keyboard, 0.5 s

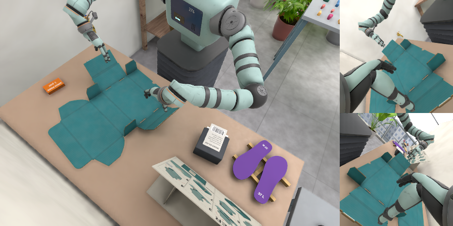R -283 670 714, 3 100 -2, 69 -4 -72, 81, tips 13 -10 103, 18 90 104, 3 88 106. L -13 670 450, -3 100 2, 74 4 -67, 81, tips 13 10 103, 18 -89 104, 3 -89 105. Base. Camera 1645, 5 86 51, 100 -6 0

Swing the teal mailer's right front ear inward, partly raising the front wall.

R> d45 r1 w21 i1 q1 j3 x23 thumb 0 15 1 index 0 -18 2 middle 0 -15 -1 L> a47 f4 w49 k1 q4 l1
